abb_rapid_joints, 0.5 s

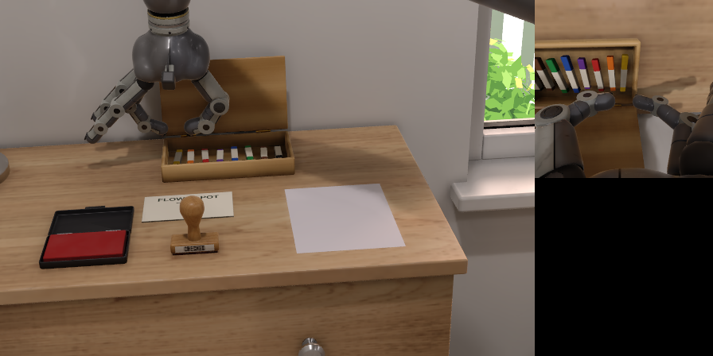R joints -50 70 -7 36 -21 80 -61, 614 576 51, 15 2 -99, 7 100 3, 24, tips 0 -25 158, 30 124 157, 0 23 160, -30 124 157. Torso joints 862. Camera -672 502 576, 90 -4 -43, -7 -100 -4
MoveAbsJ [-50.3,69.7,-7.2,36.3,-21.2,79.5,-60.9], vmax, fine, tool0;
g_MoveTo 24.2;
Set_thumb [0.0,-24.7,158.0];
Set_index [30.3,124.0,157.4];
Set_middle [0.0,22.8,160.2];
Set_ring [-30.3,124.0,157.4];
Set_torso [861.8];

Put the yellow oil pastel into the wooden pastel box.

MoveAbsJ [-51.6,54.8,-6.9,55.8,-20.4,73.9,-58.8], vmax, fine, tool0;
g_MoveTo 42.0;
Set_thumb [0.0,-34.8,158.3];
Set_index [30.3,124.8,157.5];
Set_middle [0.0,32.4,160.3];
Set_ring [-30.3,124.8,157.5];
